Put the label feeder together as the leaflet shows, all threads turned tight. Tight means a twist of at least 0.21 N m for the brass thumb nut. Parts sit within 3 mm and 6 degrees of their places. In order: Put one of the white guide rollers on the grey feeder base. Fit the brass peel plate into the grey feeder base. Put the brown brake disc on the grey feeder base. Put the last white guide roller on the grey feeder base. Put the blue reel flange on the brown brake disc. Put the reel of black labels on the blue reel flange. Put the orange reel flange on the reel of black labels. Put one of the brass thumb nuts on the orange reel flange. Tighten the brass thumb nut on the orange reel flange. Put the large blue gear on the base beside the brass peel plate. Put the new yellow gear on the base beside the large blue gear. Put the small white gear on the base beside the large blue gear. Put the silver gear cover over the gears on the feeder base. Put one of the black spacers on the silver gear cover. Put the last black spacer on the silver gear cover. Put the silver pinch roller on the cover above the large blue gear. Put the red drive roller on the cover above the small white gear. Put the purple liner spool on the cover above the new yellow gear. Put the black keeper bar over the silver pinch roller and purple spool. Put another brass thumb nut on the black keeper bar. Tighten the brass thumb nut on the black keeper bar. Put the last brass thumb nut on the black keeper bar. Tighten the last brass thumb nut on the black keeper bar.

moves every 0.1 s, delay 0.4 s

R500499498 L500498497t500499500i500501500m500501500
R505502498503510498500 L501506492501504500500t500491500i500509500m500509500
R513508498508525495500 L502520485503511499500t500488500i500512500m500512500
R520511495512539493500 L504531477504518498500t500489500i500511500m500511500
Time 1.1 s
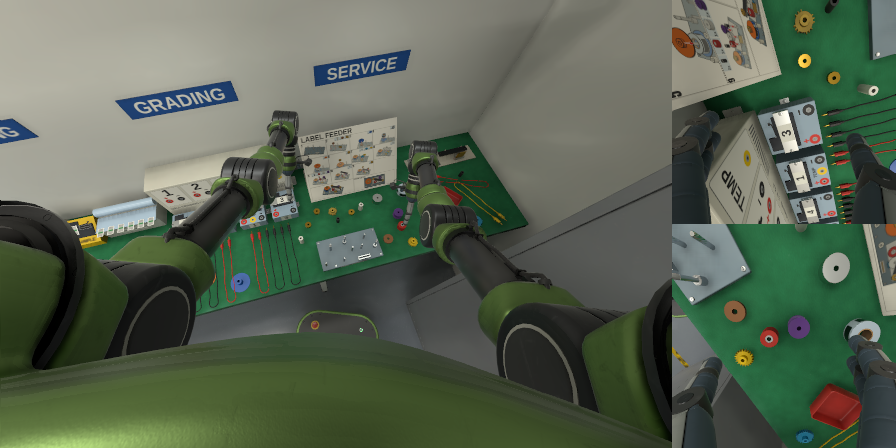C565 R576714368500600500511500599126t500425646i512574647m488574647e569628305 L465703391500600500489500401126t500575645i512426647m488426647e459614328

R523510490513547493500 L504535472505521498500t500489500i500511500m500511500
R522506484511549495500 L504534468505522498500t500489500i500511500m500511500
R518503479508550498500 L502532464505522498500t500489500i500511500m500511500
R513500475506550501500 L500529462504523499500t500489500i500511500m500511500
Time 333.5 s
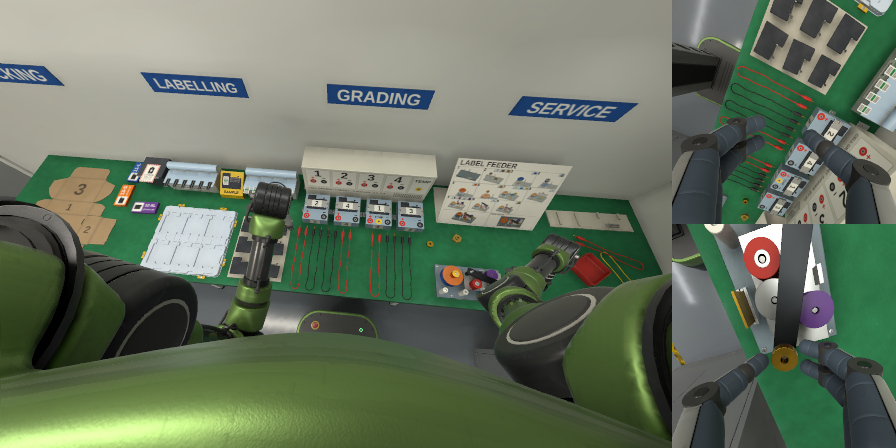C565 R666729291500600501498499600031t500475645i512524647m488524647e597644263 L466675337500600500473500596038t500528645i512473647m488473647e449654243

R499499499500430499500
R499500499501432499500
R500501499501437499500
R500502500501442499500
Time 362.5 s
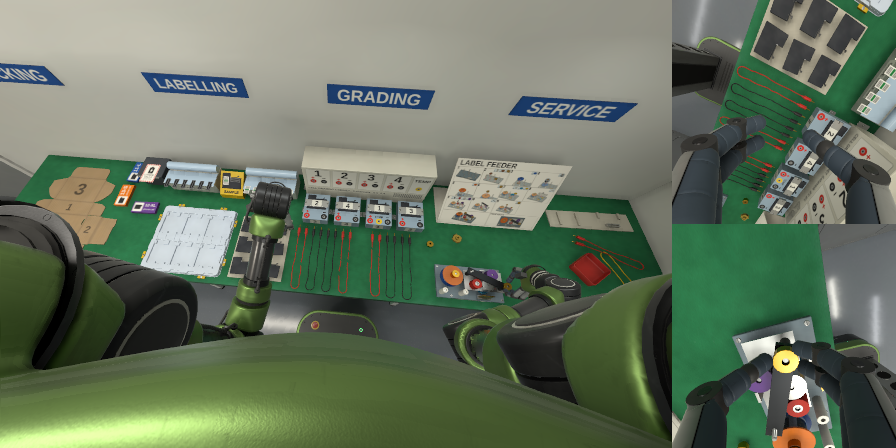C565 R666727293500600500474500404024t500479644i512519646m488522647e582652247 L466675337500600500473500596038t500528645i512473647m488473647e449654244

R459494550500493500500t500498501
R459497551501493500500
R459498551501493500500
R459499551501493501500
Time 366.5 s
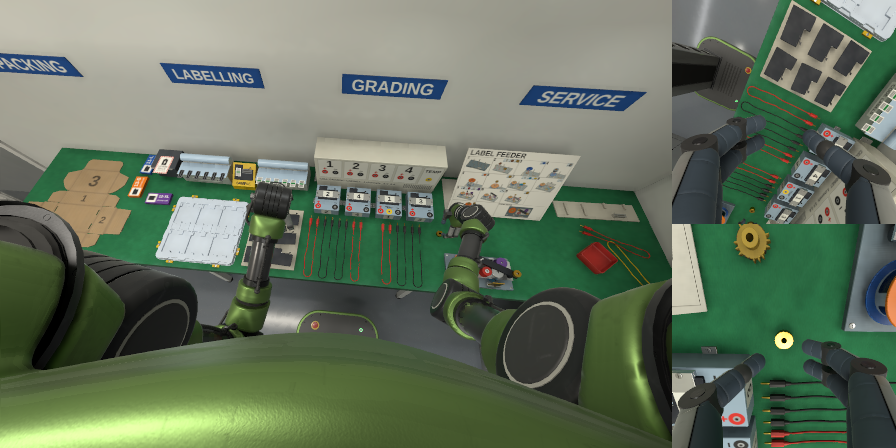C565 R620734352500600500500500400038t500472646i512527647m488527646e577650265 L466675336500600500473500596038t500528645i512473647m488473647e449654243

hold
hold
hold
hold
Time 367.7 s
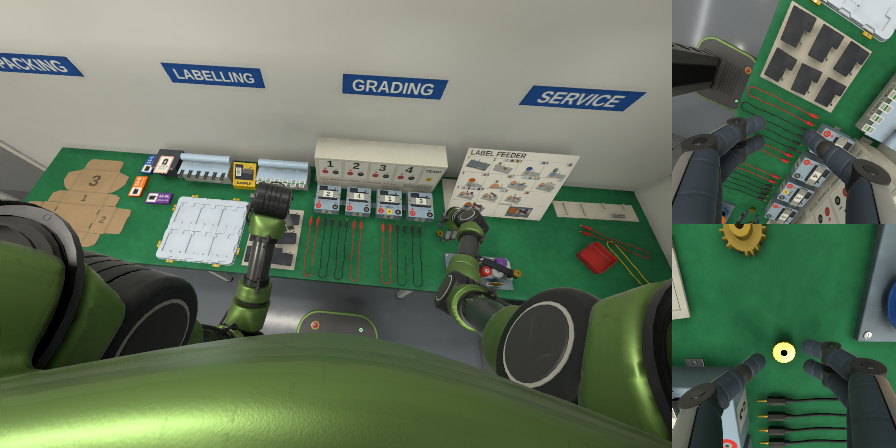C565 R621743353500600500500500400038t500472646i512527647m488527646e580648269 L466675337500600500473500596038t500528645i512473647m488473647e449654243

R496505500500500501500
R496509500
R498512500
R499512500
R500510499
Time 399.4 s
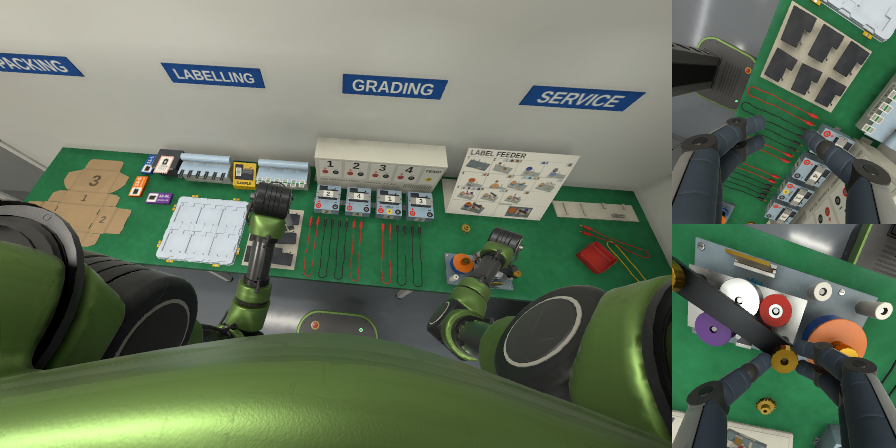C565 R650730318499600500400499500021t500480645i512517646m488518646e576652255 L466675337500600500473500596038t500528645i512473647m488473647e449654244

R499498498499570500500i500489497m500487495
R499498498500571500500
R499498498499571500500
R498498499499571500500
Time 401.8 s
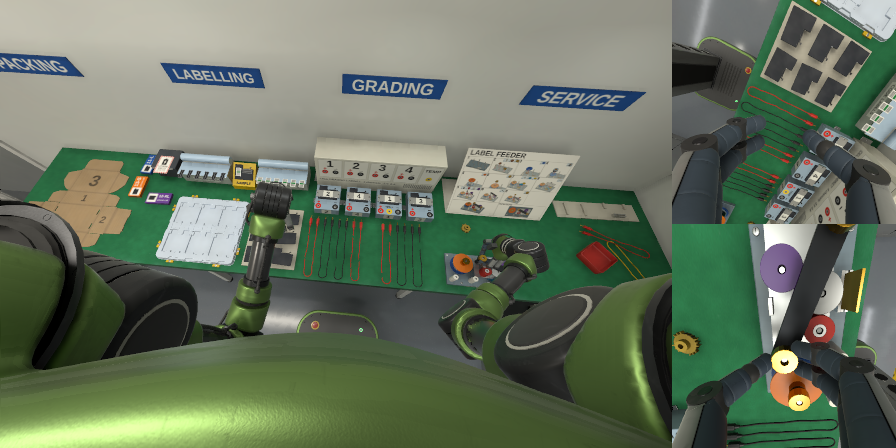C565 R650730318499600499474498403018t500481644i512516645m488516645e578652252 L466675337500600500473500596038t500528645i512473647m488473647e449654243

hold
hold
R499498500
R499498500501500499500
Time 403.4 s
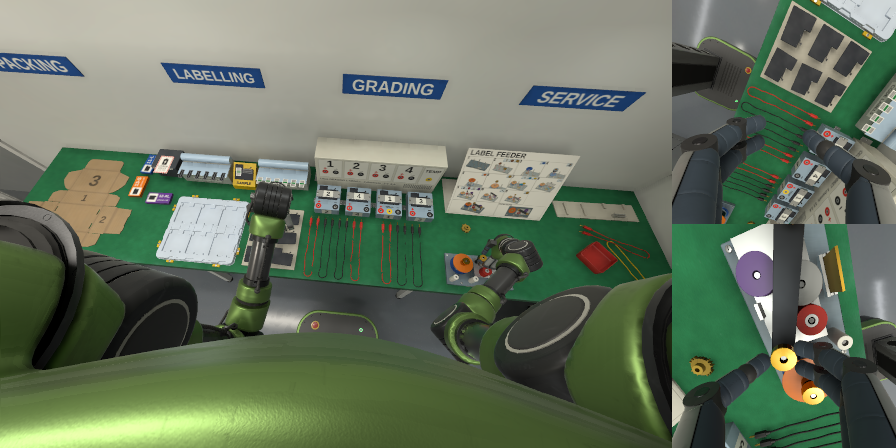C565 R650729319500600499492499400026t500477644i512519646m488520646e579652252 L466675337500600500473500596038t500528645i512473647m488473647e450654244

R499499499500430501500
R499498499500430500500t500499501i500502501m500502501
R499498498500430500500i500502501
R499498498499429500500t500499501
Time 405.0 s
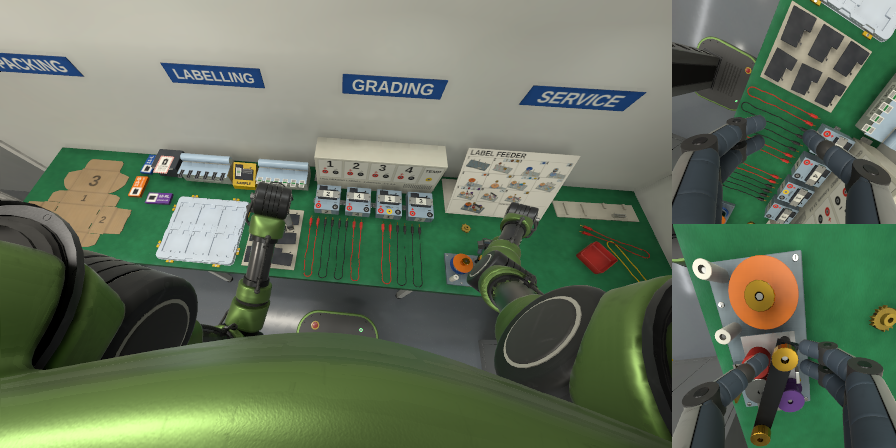C565 R650730318499600501482499598031t500475646i512524647m488524647e594641276 L466675336500600500473500596038t500528645i512473647m488473647e449654243

R499499499500430499500
R499499499501430500500
R499500499501432500500
R500501500501438499500
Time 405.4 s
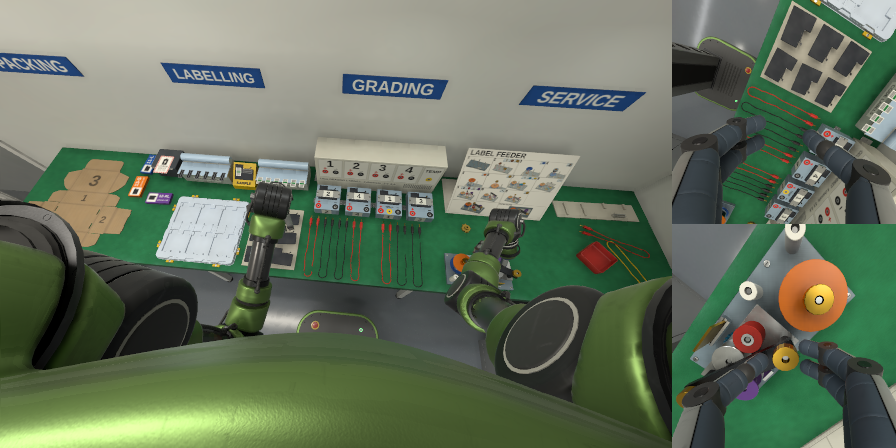C565 R650729318499600500420500560031t500475646i512524647m488524647e583649265 L466675337500600500473500596038t500528645i512473647m488473647e449654243

R500502500501443499500
R500501500501458499500
R501500500501476499500
hold
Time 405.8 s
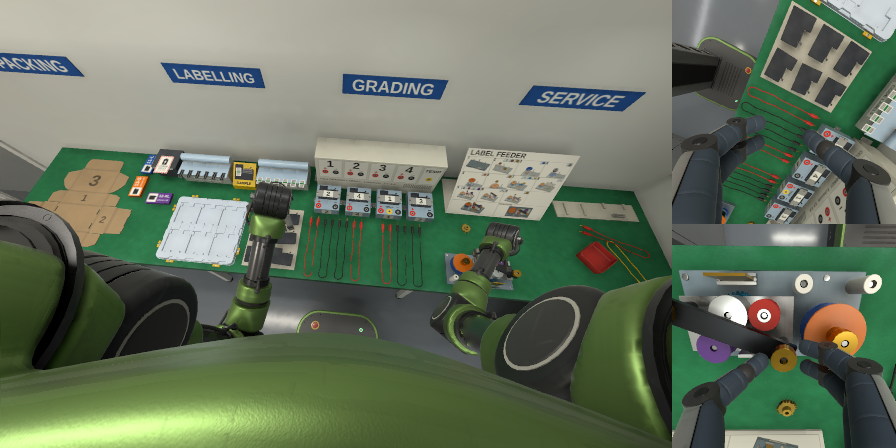C565 R650730319499600499402499482031t500475646i512524647m488524647e576652255 L466675337500600500473500596038t500528645i512473647m488473647e450654244

hold
hold
Rt500501500i500499500m500499500
R499499499500503500500t500509500i500491500m500490500
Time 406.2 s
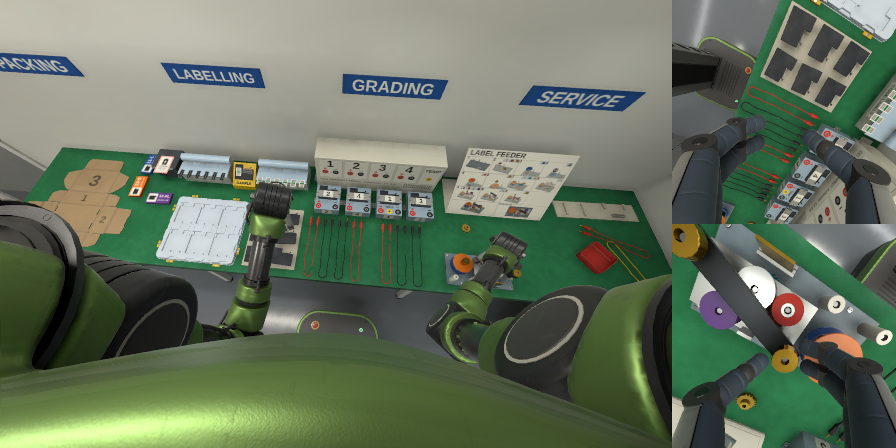C565 R650730319500600500415500447031t500475646i512524647m488524647e574653252 L466675337500600500473500596038t500528645i512473647m488473647e449654244

R499499499500508500500t500503499i500498499m500497499
R499499499500523500500t500511497i500492498m500492498
R499499498500538500500t500500499i500495500m500499500
R499499498500551500500t500499501i500497501m500501501
R499499498500560500500t500506498i500498499m500496499
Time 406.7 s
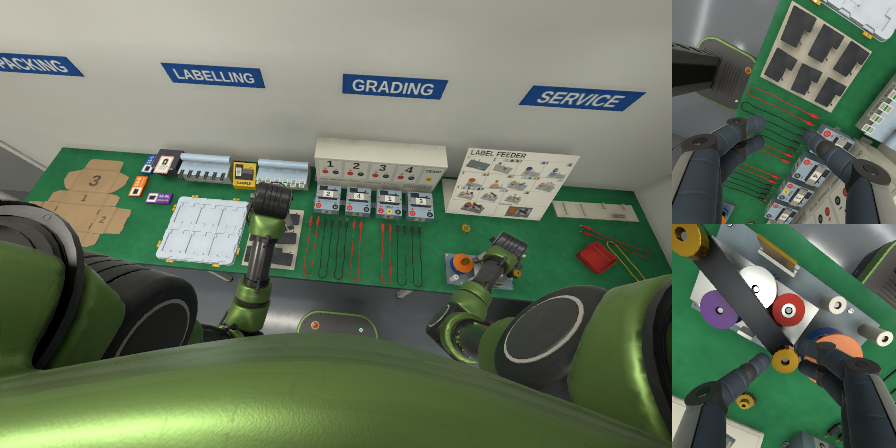C565 R650730319500600500413500450022t500480646i512519647m488519647e574653252 L466675337500600500473500596038t500528645i512473647m488473647e449654244

R499499499500567499500t500517494i500493496m500489496
R500499499500571499500t500524489i500487494m500483493
R499498499500573499500
R499498499500573500500i500487495m500482493
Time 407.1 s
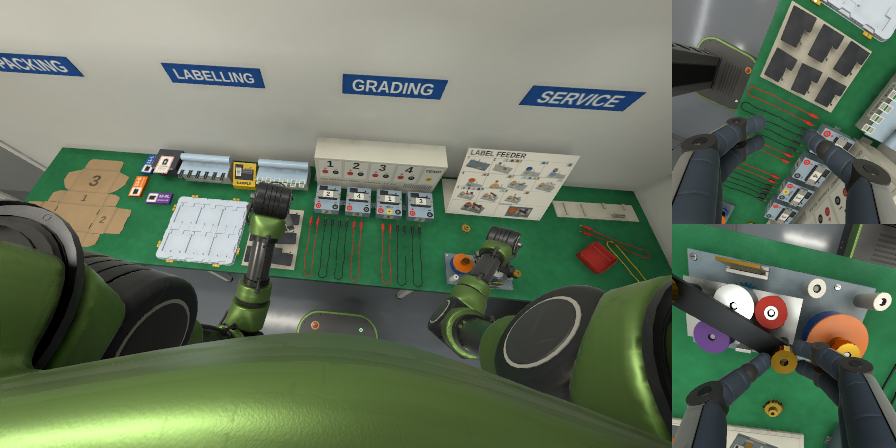C565 R650730318499600500401499511020t500480645i512516646m488518646e577652257 L466675337500600500473500596038t500528645i512473647m488473647e449654244

R499498500499573500500i500486495
R499498500499573501500
R499497500499572501500
R499497499500572501500
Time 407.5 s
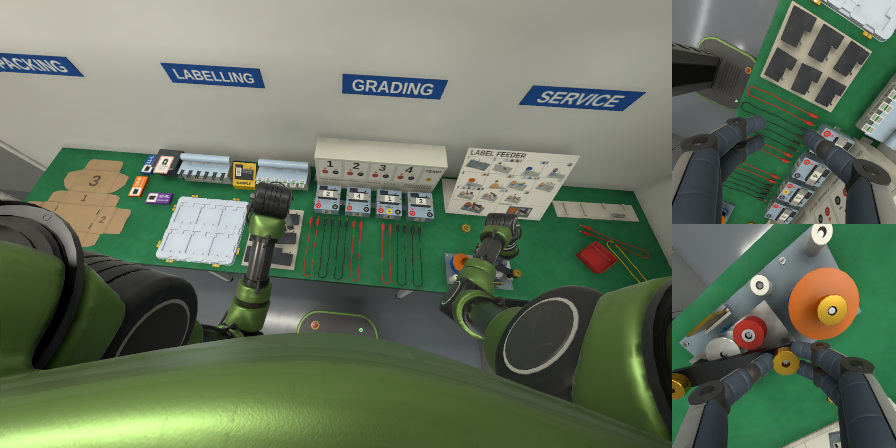C565 R650731318500600501445500583017t500482644i512515645m488518646e585647268 L466675337500600500473500596038t500528645i512473647m488473647e449654243

R499498499500573501500
R499498499500573501500
R499497499500573501500
R499497499501573501500
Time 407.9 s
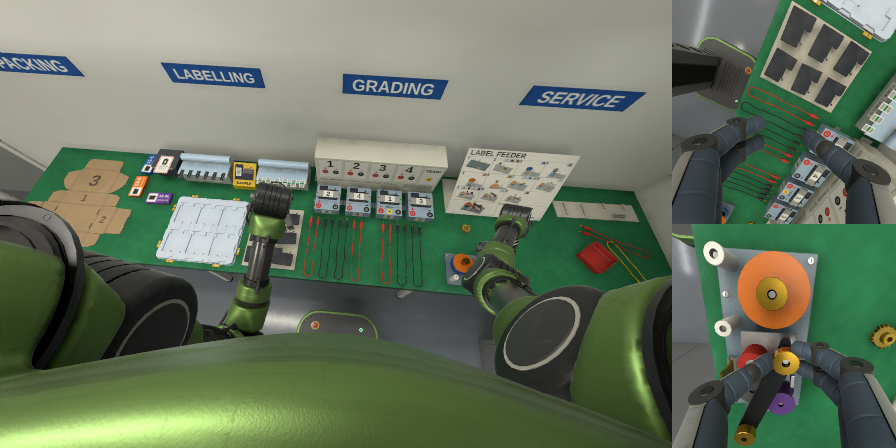C565 R649731318501600500527500596017t500483644i512516645m488518646e598638278 L466675337500600500473500596038t500528645i512473647m488473647e449654243

R499498499501573501500
R499498499501573501500
R499498498501573501500
R499498498501574500500
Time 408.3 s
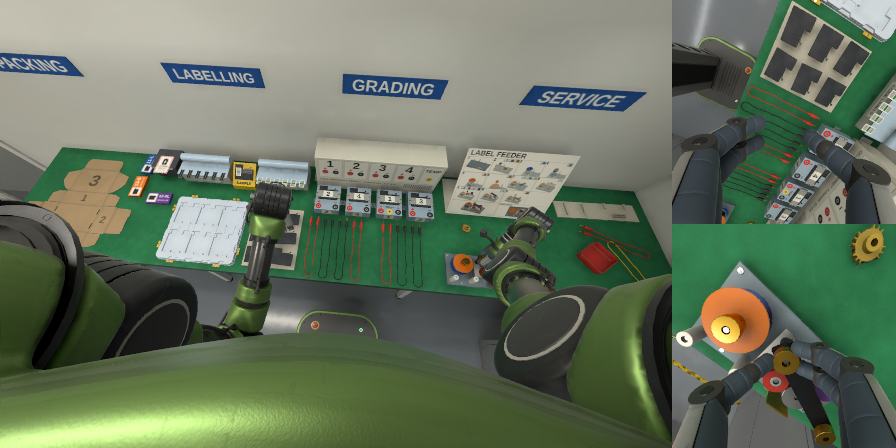C565 R649731318501600499591500541017t500483644i512516645m488518646e605635277 L466675336500600500473500596038t500528645i512473647m488473647e449654243

R499498498502569500500
R499498498502559501500
R498498498502548501500
R498498498501541500500
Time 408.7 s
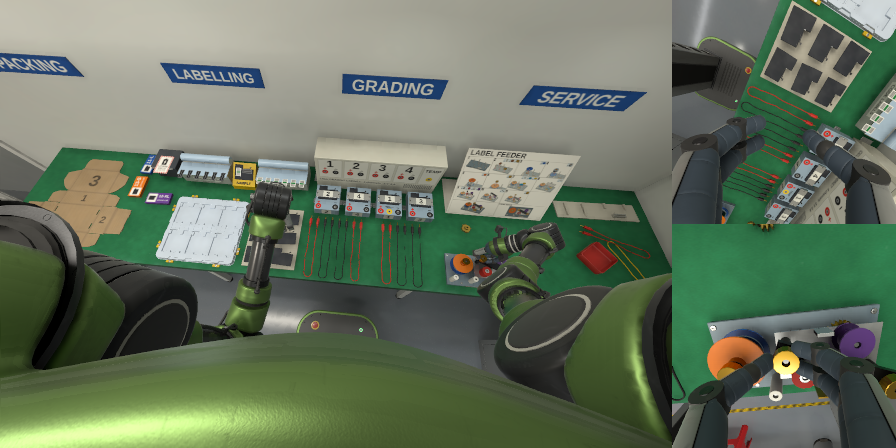C565 R649731318501600499590499457017t500482644i512516645m488518646e600642267 L466675336500600500473500596038t500528645i512473647m488473647e449654243

R498498498501539500500
R498498498501538499500
R498497498502538499500
R498497498501538499500
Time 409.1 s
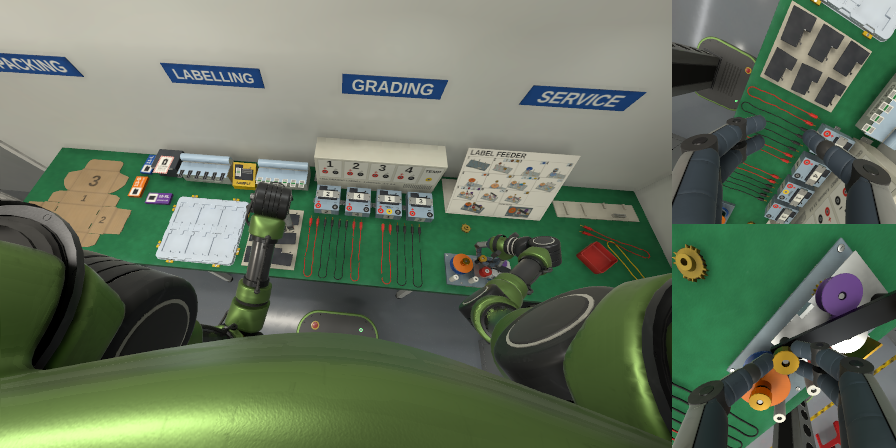C565 R649731319500600499556499417017t500482644i512515645m488517646e591648259 L466675336500600500473500596038t500528645i512473647m488473647e449654243

R498498498501538500500
R498498498501538500500
R498498498502538499500
R497497498501538499500
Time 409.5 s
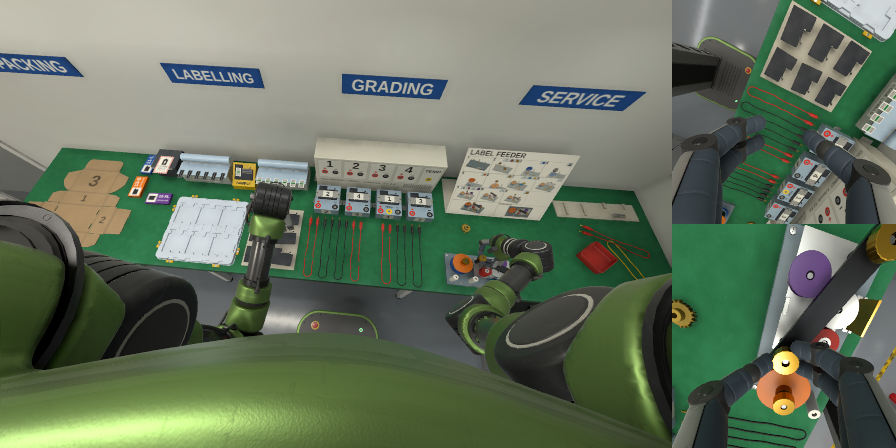C565 R649731319500600499514499401017t500482644i512515645m488517646e583651254 L466675336500600500473500596038t500528645i512473647m488473647e449654243

R497497499501538499500
R498498499501538499500
R498497499501534499500
R498497500501522499500
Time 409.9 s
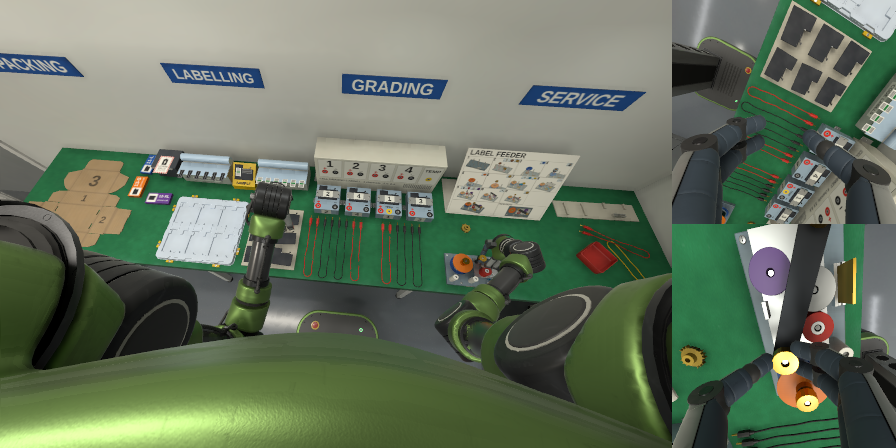C565 R650731318500600499469499405017t500482644i512515645m488517646e577652252 L466675337500600500473500596038t500528645i512473647m488473647e449654243

hold
hold
hold
hold
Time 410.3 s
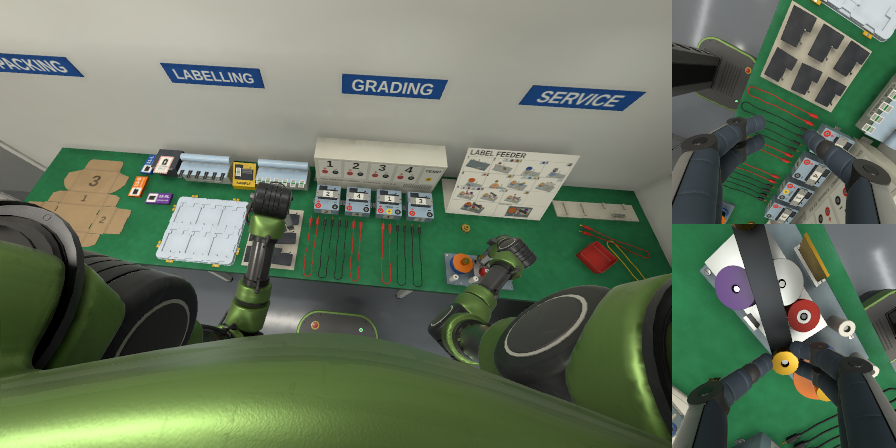C565 R650731318500600499435499424017t500482644i512514645m488517646e574653251 L466675337500600500473500596038t500528645i512473647m488473647e449654243

R499499499500500500500
hold
hold
hold
R499499499500500500500
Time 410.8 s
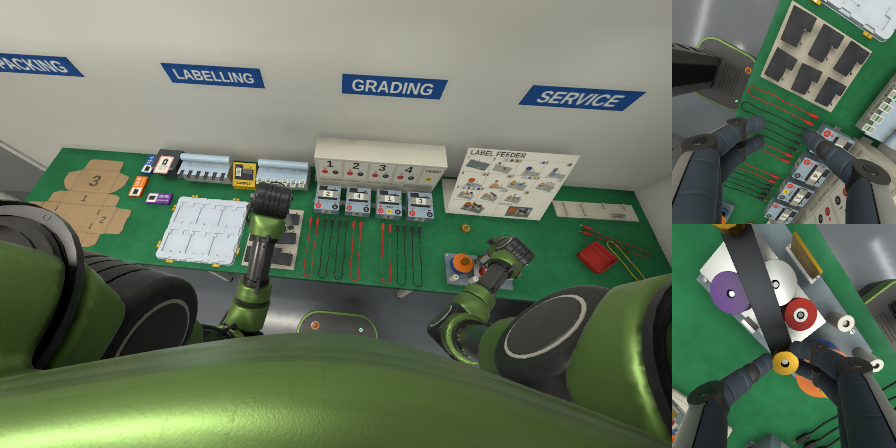C565 R650731319500600499433499425017t500482644i512514645m488517646e574653251 L466675337500600500473500596038t500528645i512473647m488473647e449654244

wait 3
R498498500501498499500t500517493i500490496m500486495
R497497500502493499500t500507498i500496499m500495499
R497496500502478500500t500499500i500501500m500501500
R497495500501463500500t500498500i500502500m500502500
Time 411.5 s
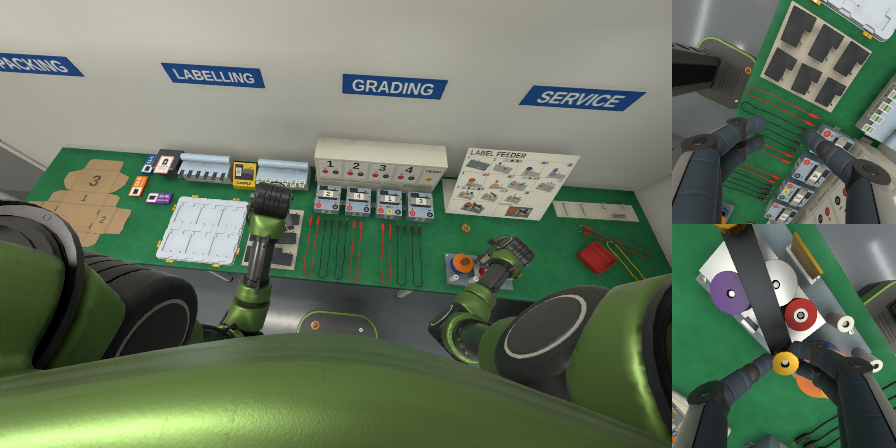C565 R650731318500600498434499425017t500482644i512514645m488517646e575653252 L466675337500600500473500596038t500528645i512473647m488473647e449654244

R498495500500450500500t500498500i500503500m500504500
R498496500500440500500t500499500i500503500m500504500
R499497500501434500500
R499497500501430501500t500499499
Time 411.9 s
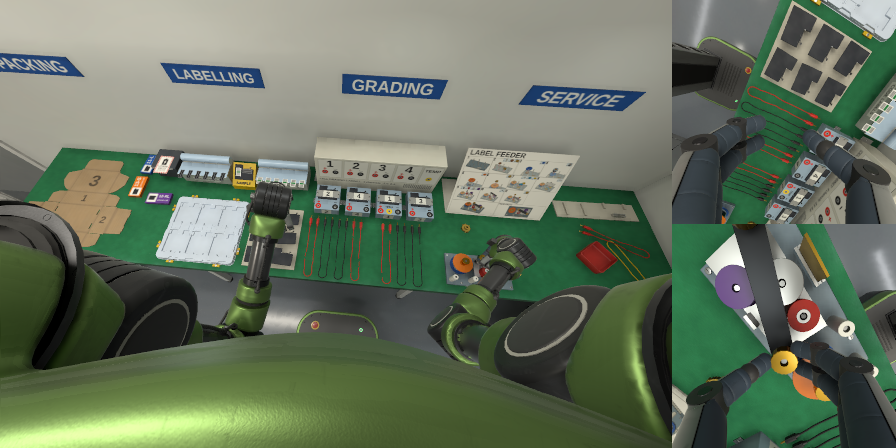C565 R650730319500600500451499413022t500478645i512516646m488518646e575653251 L466675337500600500473500596038t500528645i512473647m488473647e449654244

R500498500501429501500
R500498500501429501500t500501500
R500498499501429501500i500499499
R499498499500429501500t500502500
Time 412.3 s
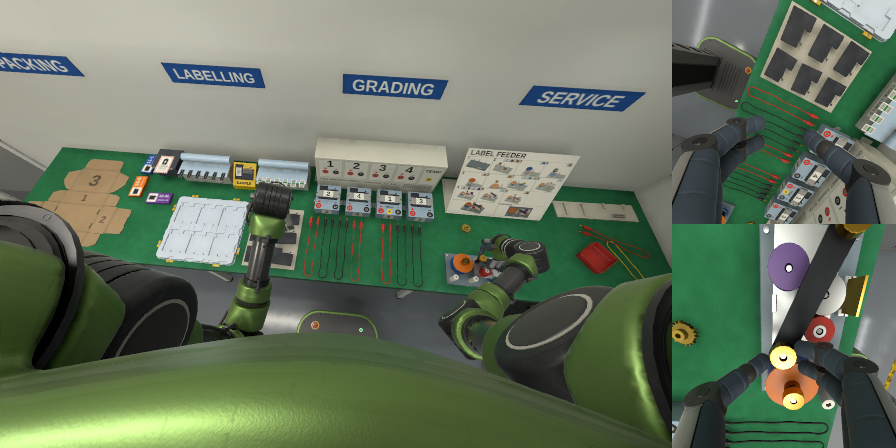C565 R649730319500600499525499403026t500477645i512520646m488522646e584651255 L467675337500600500473500596038t500528645i512473647m488473647e450654244

R499499498499429500500
R499500498499429500500
R498501498499438501500
R498500499499460501500
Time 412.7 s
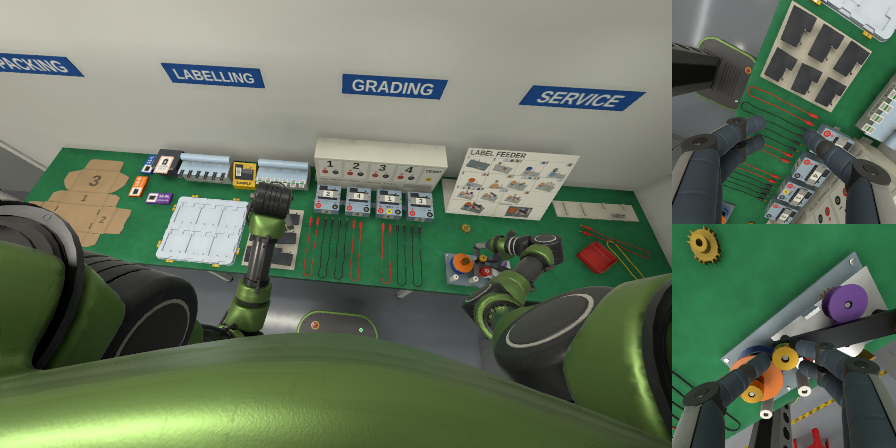C565 R649730319500600501594500465026t500478644i512520645m488522646e597644265 L466675337500600500473500596038t500528645i512473647m488473647e449654244

Ri500499500
hold
hold
hold
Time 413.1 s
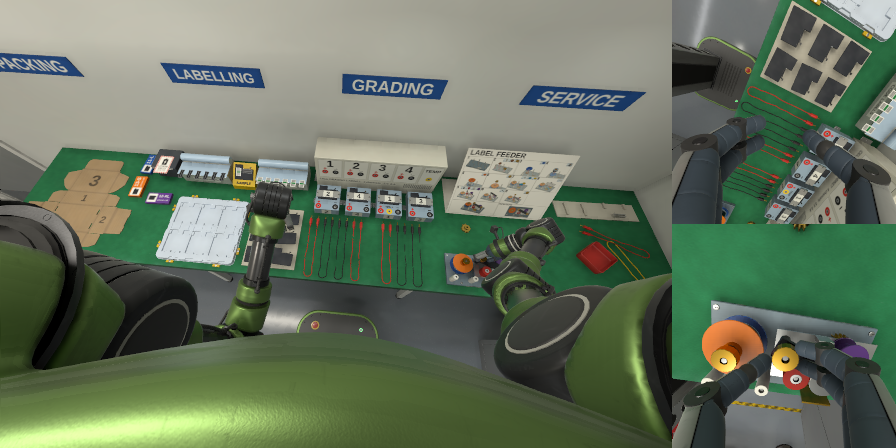C565 R649730318500600500596500527025t500478644i512520645m488522646e605636275 L466675337500600500473500596038t500528645i512473647m488473647e449654243

R500498499500503500500t500504501i500502501m500495500
R500498500500507500500t500507501
R500498500501517500500t500502501i500502501
R499498500501526499500t500498500m500495500
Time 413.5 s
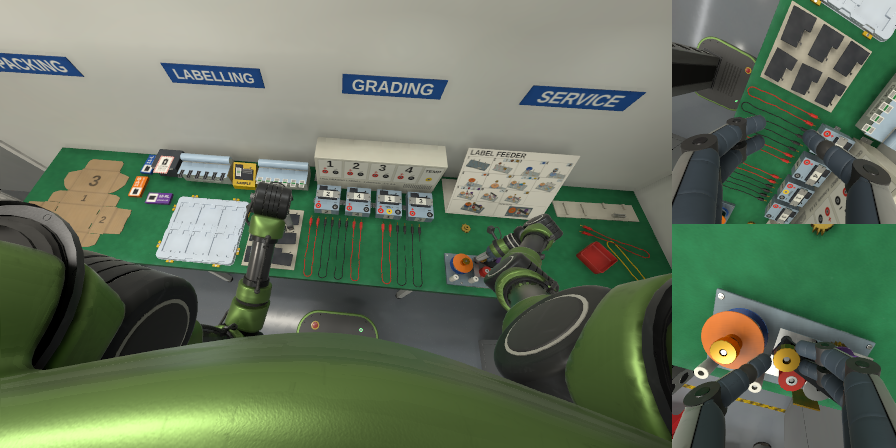C565 R649730318500600500595501531026t500478644i512520646m488522646e606636275 L466675337500600500473500596038t500528645i512473647m488473647e449654243

R499499499501533500500t500508497i500494499m500494498
R499499499500535500500t500517493i500487496m500488496
R499499500500535500500t500519493i500487496m500488495
R500498501500535500500t500513495i500491497m500491497
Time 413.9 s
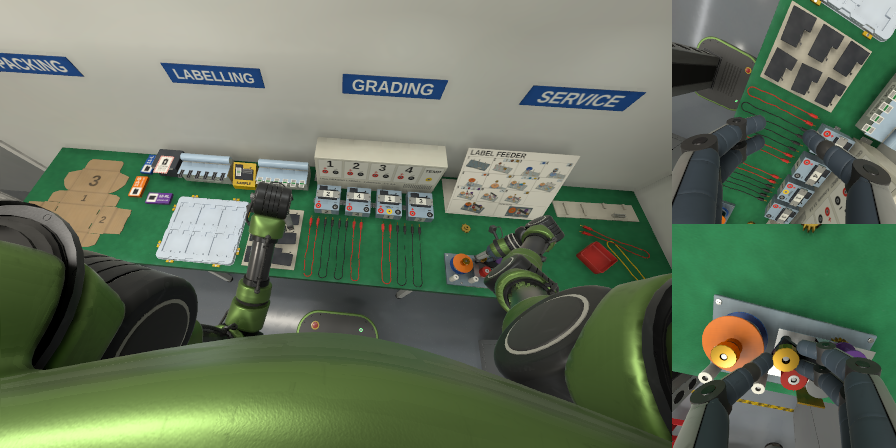C565 R649730318500600500599500515023t500480646i512522647m488519647e605637273 L466675337500600500473500596038t500528645i512473647m488473647e449654243

R500499500500535500500t500515494i500490497m500489496
R500499499501536500500t500517493i500490497m500486495
R500499499501536499500t500519492i500488496m500484494
R500498499501534499500t500521490i500487495m500482493
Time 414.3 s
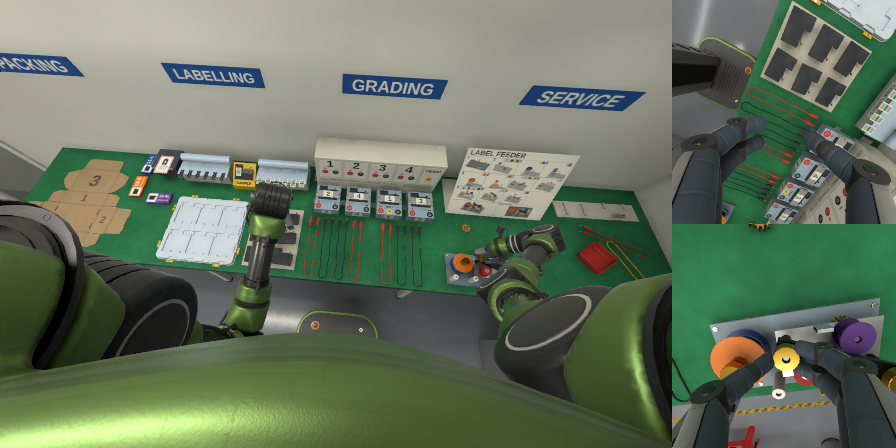C565 R649730319499600500595500468018t500483645i512518646m488518646e601641268 L466675337500600500473500596038t500528645i512473647m488473647e449654244

R499498499500527500500
R499499499500498500500i500488495
hold
hold
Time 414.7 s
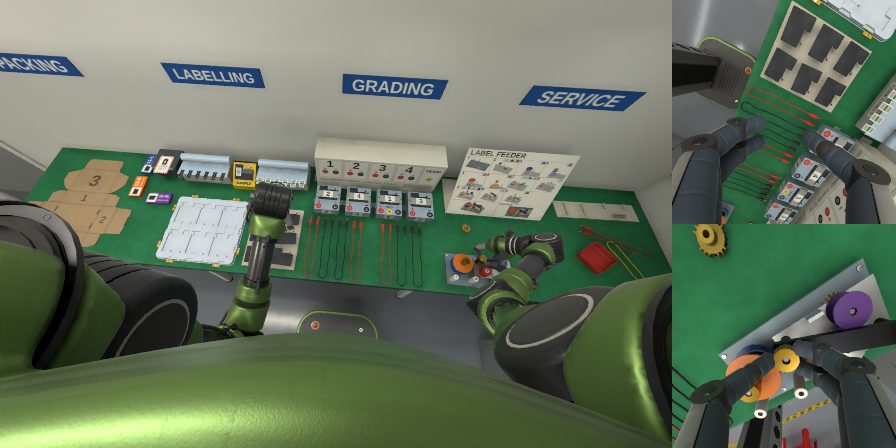C565 R649730319500600500577500436018t500483645i512517646m488518646e595646262 L466675337500600500473500596038t500528645i512473647m488473647e449654243

hold
hold
R500499499500508500500
R500499499500515500500
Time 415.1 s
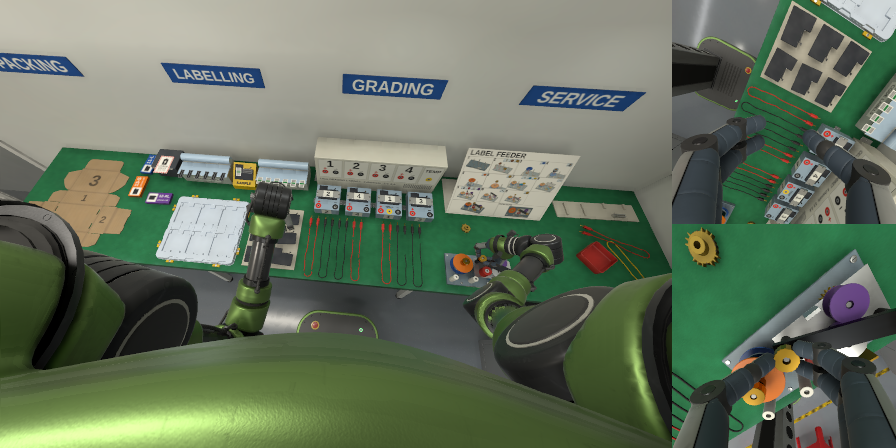C565 R649730319500600500578500437017t500483644i512518646m488518646e595645262 L466675337500600500473500596038t500528645i512473647m488473647e449654243

R499499499500514500500
hold
hold
hold
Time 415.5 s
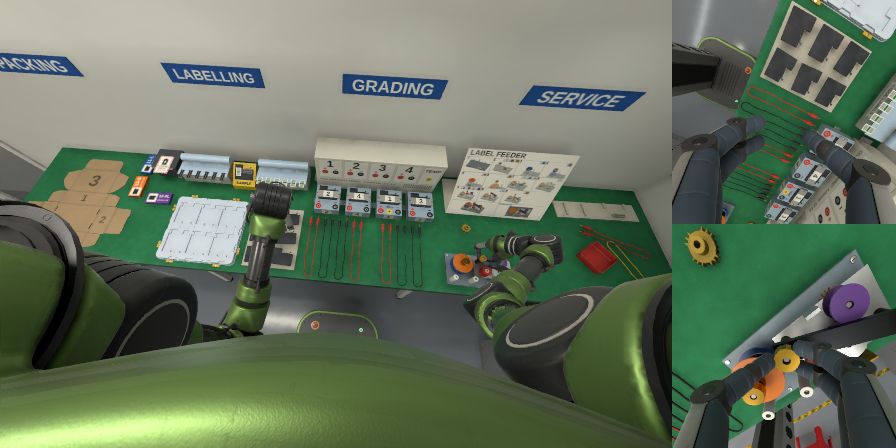C565 R649730319500600500573500431017t500483644i512517646m488518646e594646262 L466675337500600500473500596038t500528645i512473647m488473647e449654243

hold
R499498498501506500500
R499498498501510500500
R499499498500510500500
hold
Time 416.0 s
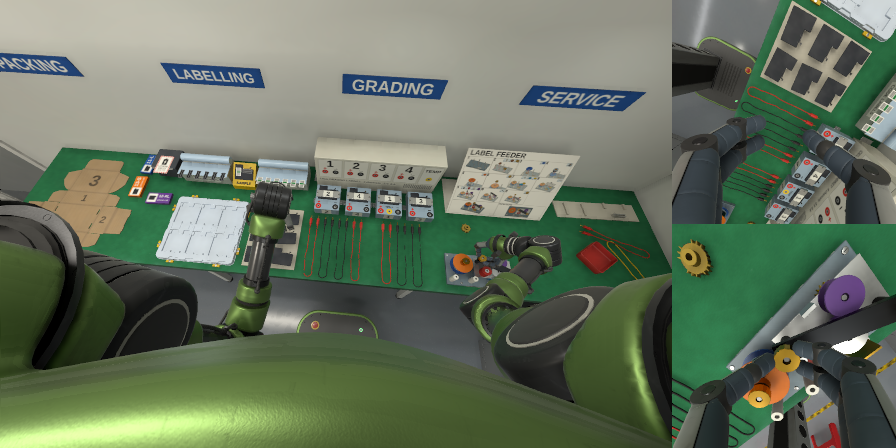C565 R649730319500600500569500427017t500483644i512517646m488518647e593647261 L466675337500600500473500596038t500528645i512473647m488473647e449654243

hold
hold
R500498499
hold
